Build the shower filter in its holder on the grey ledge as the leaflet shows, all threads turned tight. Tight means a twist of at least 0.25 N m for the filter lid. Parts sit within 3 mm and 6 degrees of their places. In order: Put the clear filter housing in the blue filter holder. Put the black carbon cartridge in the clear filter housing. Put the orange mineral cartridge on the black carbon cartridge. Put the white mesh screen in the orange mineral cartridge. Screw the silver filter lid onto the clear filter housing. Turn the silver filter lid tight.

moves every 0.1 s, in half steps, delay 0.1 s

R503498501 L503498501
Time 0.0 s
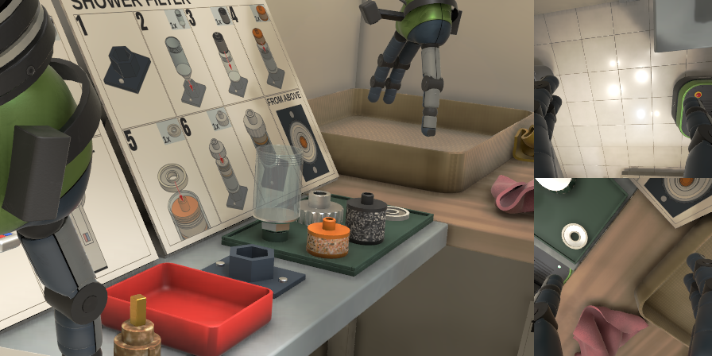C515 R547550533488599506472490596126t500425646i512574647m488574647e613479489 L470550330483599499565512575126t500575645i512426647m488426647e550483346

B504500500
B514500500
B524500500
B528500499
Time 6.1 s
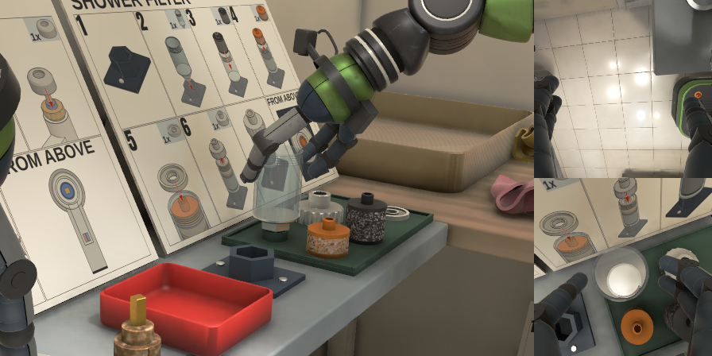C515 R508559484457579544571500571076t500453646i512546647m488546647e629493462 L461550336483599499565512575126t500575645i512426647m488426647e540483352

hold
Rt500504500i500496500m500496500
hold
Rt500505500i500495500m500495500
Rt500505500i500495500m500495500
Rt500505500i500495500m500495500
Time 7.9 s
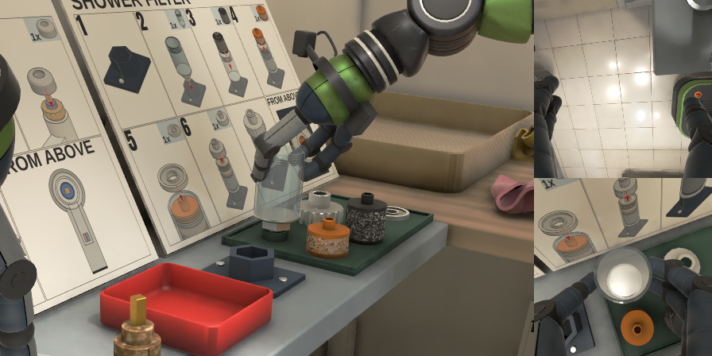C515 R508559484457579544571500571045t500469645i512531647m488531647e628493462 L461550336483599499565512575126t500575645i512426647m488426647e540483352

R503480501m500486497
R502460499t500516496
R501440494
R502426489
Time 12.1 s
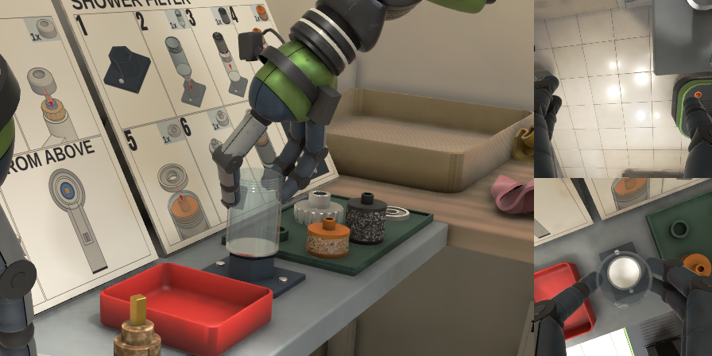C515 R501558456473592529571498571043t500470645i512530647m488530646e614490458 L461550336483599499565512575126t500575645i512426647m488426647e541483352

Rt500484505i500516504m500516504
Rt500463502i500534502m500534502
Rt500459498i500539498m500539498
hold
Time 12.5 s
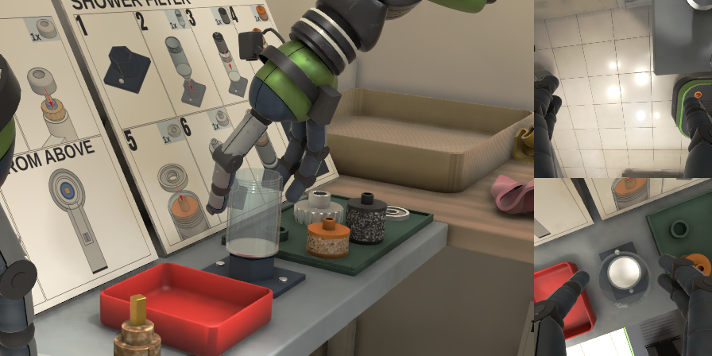C515 R501558456473592529571498571091t500445650i512554651m488554651e614490458 L461550336483599499565512575126t500575645i512426647m488426647e541483352

Rt500487497m500514497
Ri500505498
Rm500502499
R506490498t500509500i500493500m500492500
R508472495t500512500i500488500m500488500
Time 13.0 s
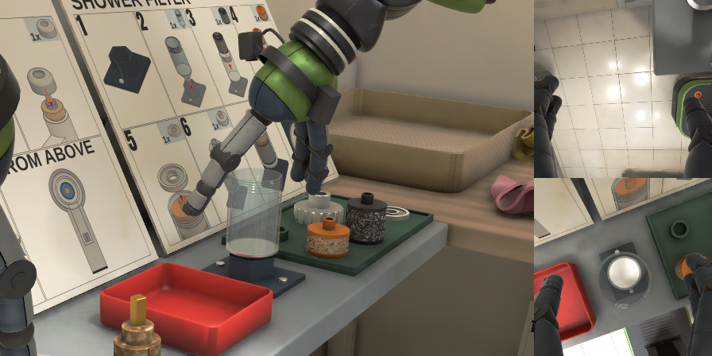C515 R501558456473592529571498571126t500425646i512573647m488574647e614490458 L461550336483599499565512575126t500575645i512426647m488426647e541483352

R512450490t500510499i500489499m500489499
R518432484t500505500i500498500m500498500
R520422482t500506501i500496501m500496501
R520422482t500503500i500496500m500497500
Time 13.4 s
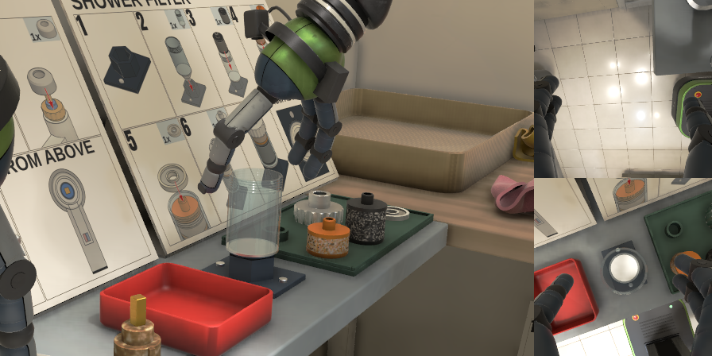C515 R503551454473592529571498571107t500437646i512562647m488562647e616491458 L461550336483599499565512575126t500575645i512426647m488426647e541483352

R518430484499500498500t500504500i500496500m500496500
R517438486t500513501i500490501m500490501
R512454490t500500499i500500499m500501500
R508474495t500507500i500494500m500494500
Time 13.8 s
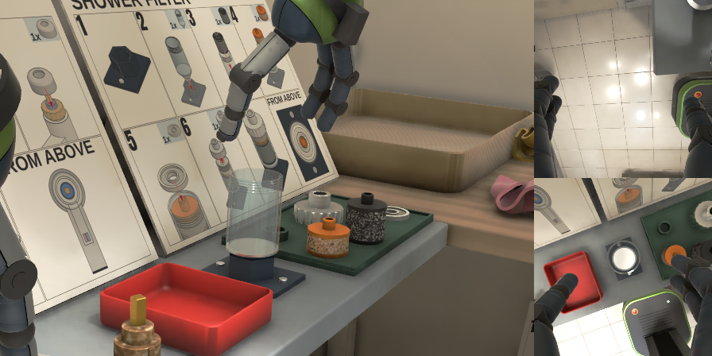C515 R505539451473592529571498571096t500444647i512557647m488557648e619492457 L461550336483599499565512575126t500575645i512426647m488426647e541483352

Rt500494499i500504499m500503499
hold
hold
hold
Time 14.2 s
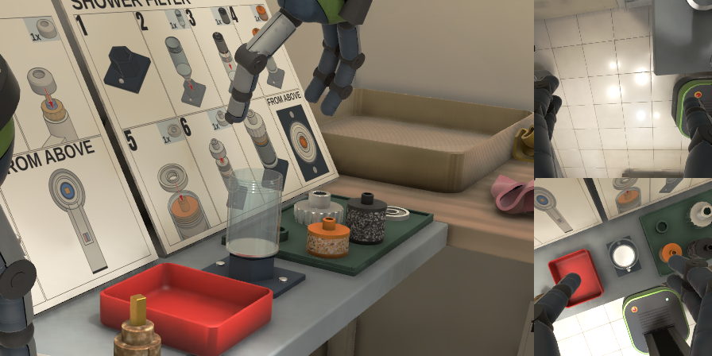C515 R506536450474592529571498571095t500444646i512556647m488556647e619492457 L461550336483599499565512575126t500575645i512426647m488426647e540483352

R503502501 L503500501
R503510501e497510499 L503508501e497510499
R503516501e497518499 L503516501e497518499
R503516501e497520499 L503514501e497518499
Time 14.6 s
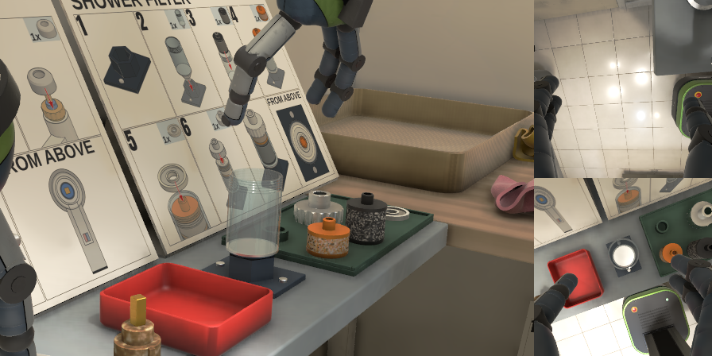C515 R506537450474592529571498571099t500441646i512558647m488558647e619492457 L461551336483599499565512575126t500575645i512426647m488426647e540484352

L503506501
hold
hold
R513498513505484497500t500504500i500495500m500496500
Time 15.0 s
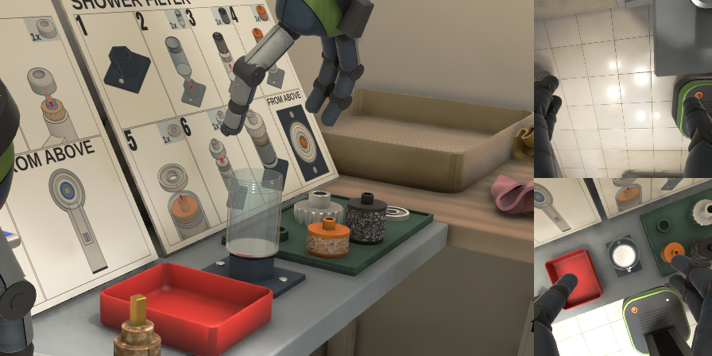C515 R506538450474592529571498571099t500441646i512558647m488558647e619494457 L461553336483599499565512575126t500575645i512426647m488426647e541486352

R522500524511466491500t500511500i500488500m500489500
R529500534516450487500t500511500i500488500
R533502536518442488500t500511497i500488496m500489498
R533502536521436489500t500511491i500488490m500489492
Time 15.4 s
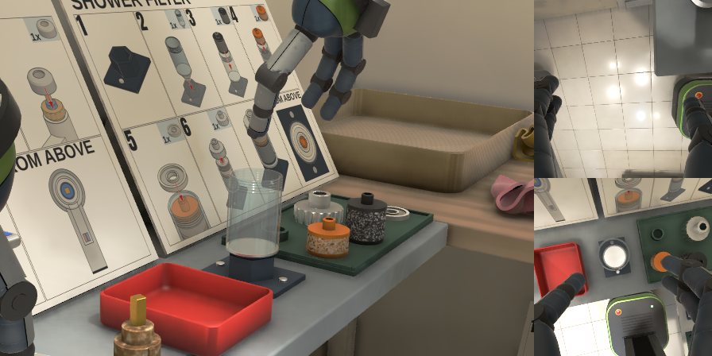C515 R509538454472591530554489583079t500452646i512547646m488548647e620495458 L461553336483599499565512575126t500575645i512426647m488426647e541486352

R532502534525430491500t500512486i500487485m500488487
R532502534531426492500t500509492i500496496m500493494
R532502534534422494500t500507499i500497500m500495499
R532502534540420495500t500503495i500498496m500496494
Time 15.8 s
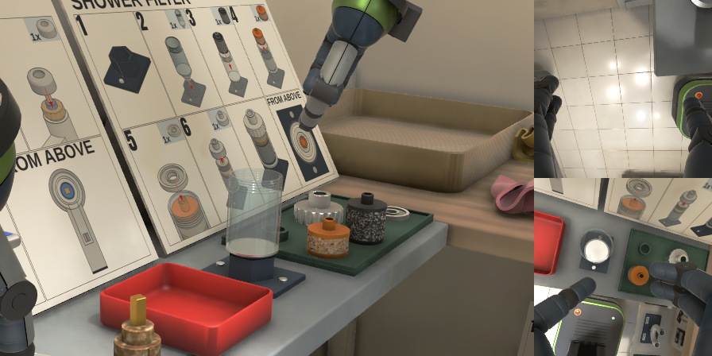C515 R514539460464588531515473595053t500465634i512534636m488535637e623495460 L461553336483599499565512575126t500575645i512426647m488426647e541486352

R533502533544418495500t500504498i500495497m500496498
R533502533552416495500t500499496i500500496m500501496
R535504535555416493500t500501499i500500499m500500499
R532502534560416490500t500507497i500496498m500495498
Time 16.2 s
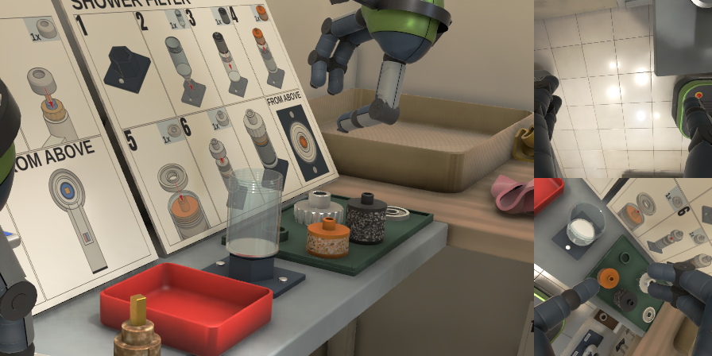C515 R520540466451580533469448580047t500468631i512531633m488532634e627496460 L461553336483599499565512575126t500575645i512426647m488426647e540486352

R532502534562416486500t500500499i500500499m500500499
R532502534566416481500t500505496i500495497m500495496
R531502533569418474500t500496500i500502499m500502498
R531502533568418465500
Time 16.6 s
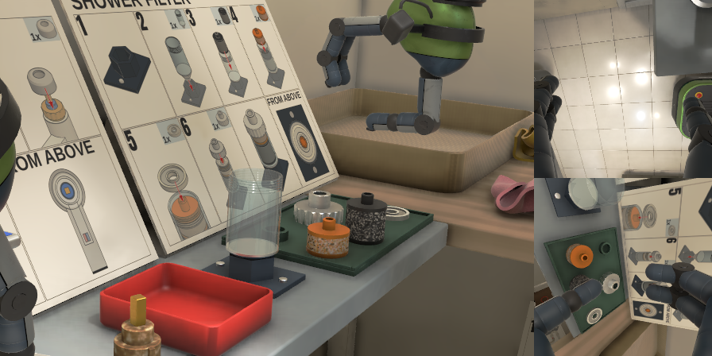C515 R524540472440573534434431530039t500472628i512528630m488528631e632497460 L461553336483599499565512575126t500575645i512426647m488426647e540486352

R529500534564416456500
R527500535559414447500
R527502535552412440500t500499500
R526506536544410436500
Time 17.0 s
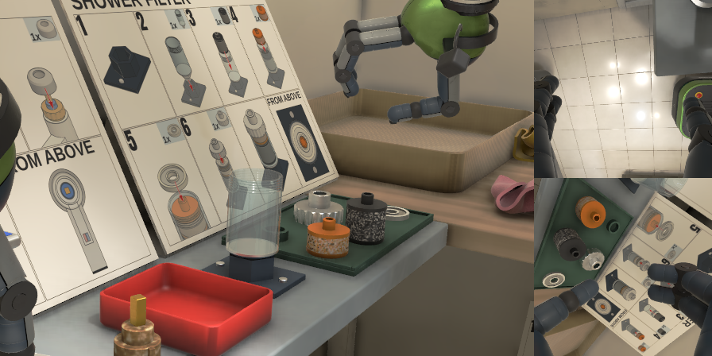C515 R529540478443576531418452467046t500468630i512531630m488531630e633497460 L461553336483599499565512575126t500575645i512426647m488426647e540486352

R526510536536408431500
R523516535527406432500
R519520533520406435500
R514528529511406440500
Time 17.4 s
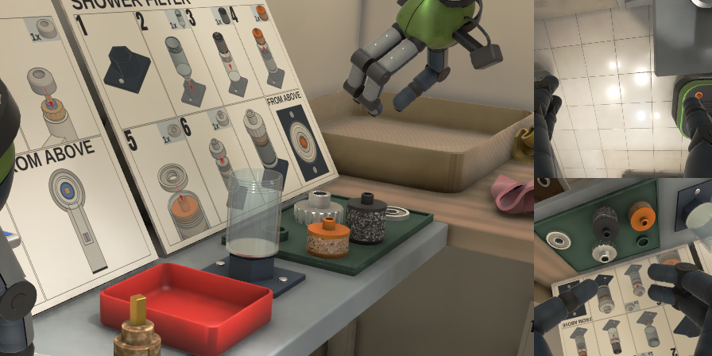C515 R533543483463590521440494420046t500467630i512531630m488531630e631496460 L461553336483599499565512575126t500575645i512426647m488426647e540486352

R509532525504408445500
R505538518500412452500
R500540514497416459500
R497540509494422468500
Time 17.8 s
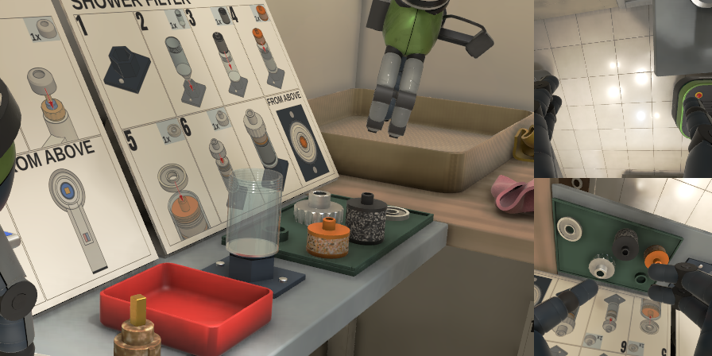C515 R535549487486599508492507401046t500467630i512531630m488531630e628496461 L461553336483599499565512575126t500575645i512426647m488426647e540486352

R493540507492428477500
R493538504493436486500
R492536503495444492500
R496524501498462497500
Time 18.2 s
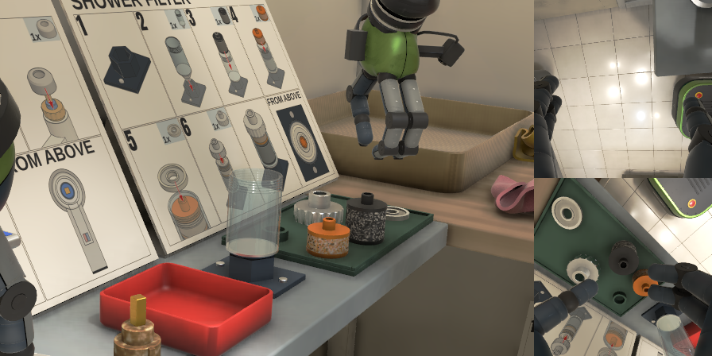C515 R533556488499600501535501406046t500467630i512531630m488531630e626496462 L461553336483599499565512575126t500575645i512426647m488426647e540486352

hold
hold
hold
hold
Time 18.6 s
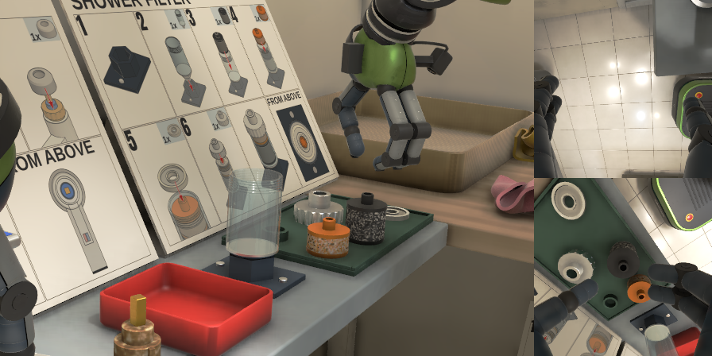C515 R533558488500600500546500411046t500467630i512531630m488531630e627496462 L461553336483599499565512575126t500575645i512426647m488426647e540486352

R502514499
R501530497
R501546497
R501550497
R502548499
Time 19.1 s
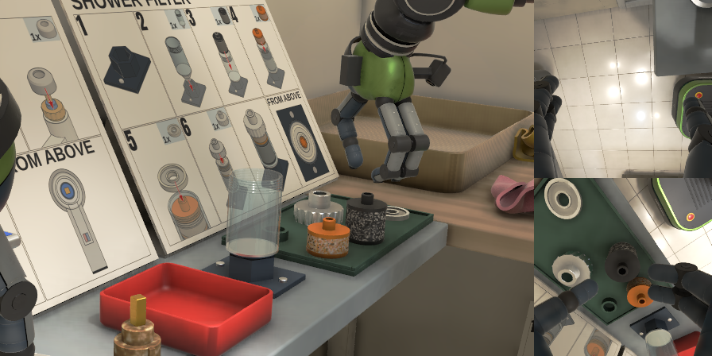C515 R532563488500600500546500411046t500467630i512531630m488531630e626496462 L461553336483599499565512575126t500575645i512426647m488426647e540486352

R502542499
R503534501
R503526501
hold
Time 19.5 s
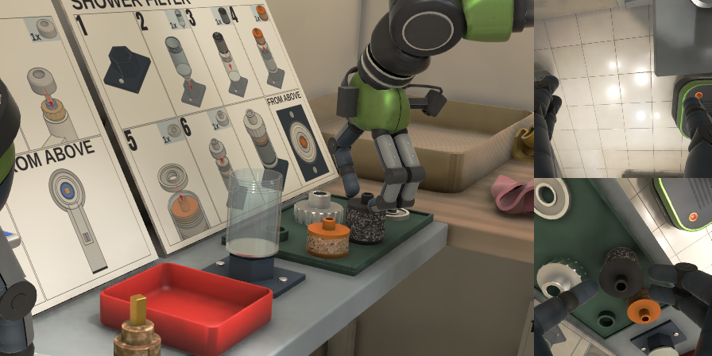C515 R532571487500600500546500411046t500467630i512531630m488531630e624496462 L461553336483599499565512575126t500575645i512426647m488426647e540486352

R503506501
hold
hold
hold
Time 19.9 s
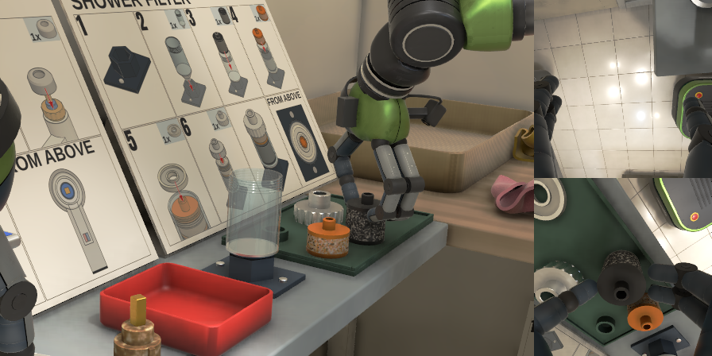C515 R532573487500600500546500411046t500467630i512531630m488531630e624495462 L461553336483599499565512575126t500575645i512426647m488426647e540486352

Rt500505500i500495500m500495500
hold
Rt500505500i500495500m500495500
Rt500500499i500501500m500498500
Rt500504498i500498499m500498499
Rt500508496i500495498m500495498
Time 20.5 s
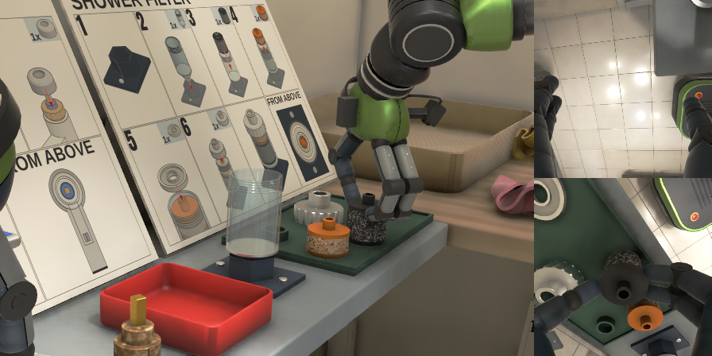C515 R532573487500600500546500411040t500471630i512528631m488527631e624495462 L461553336483599499565512575126t500575645i512426647m488426647e540486352

Rt500511495i500492497m500493497
Rt500510496
R501488502i500492498m500492498
R503468501
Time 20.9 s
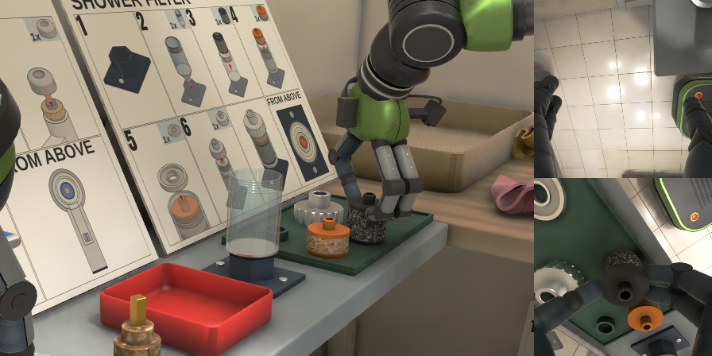C515 R532573487500600500546500411037t500473628i512527630m488527630e624496462 L461553336483599499565512575126t500575645i512426647m488426647e540486352

R502440499
R502414499
R493398490
R480392477
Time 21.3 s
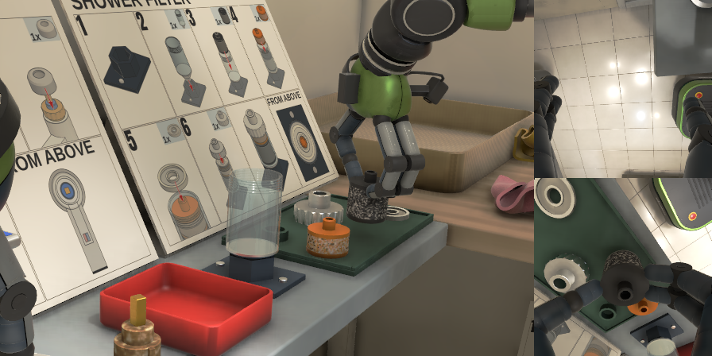C515 R532564487499600500546501411037t500473628i512527630m488527630e626496462 L461553336483599499565512575126t500575645i512426647m488426647e540486352

R460404457
R440424437
R425452422
R418476415
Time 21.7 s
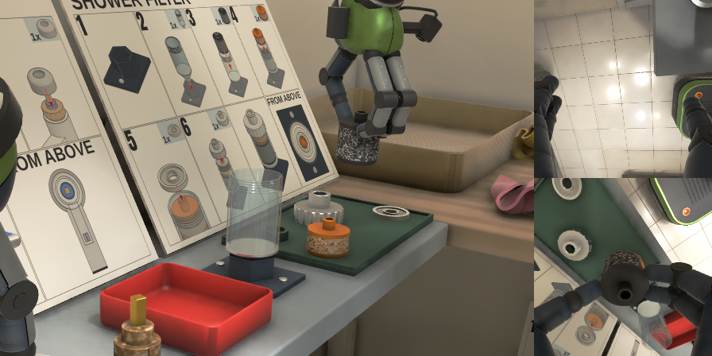C515 R526548481499600500546501411037t500473628i512527630m488527630e621495461 L461553336483599499565512575126t500575645i512426647m488426647e540486352

R419490416
R427496421
R436498432
R446498442498498501500
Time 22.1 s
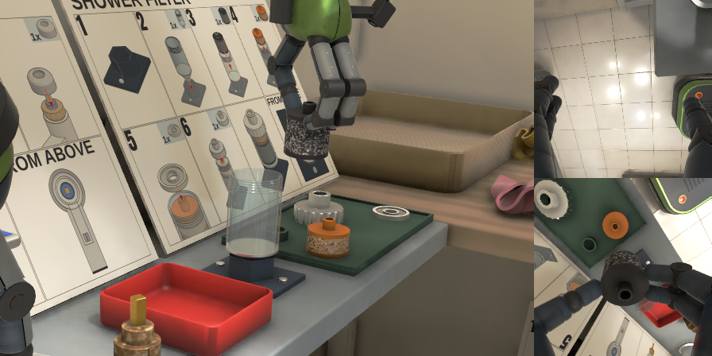C515 R511545467500600501546500411037t500473628i512527630m488527630e606490457 L461553336483599499565512575126t500575645i512426647m488426647e541486352

R455498453
R466498462
R478498474t500508498i500492497m500492497
R490498488
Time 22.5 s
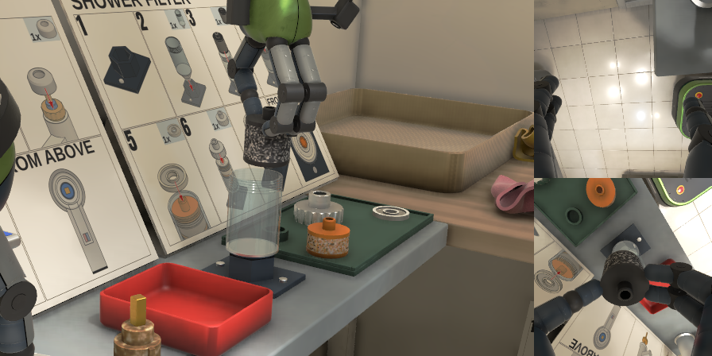C515 R502545457500600500547500411037t500473628i512527630m488527630e597486454 L461553336483599499565512575126t500575645i512426647m488426647e541486352

hold
hold
hold
hold
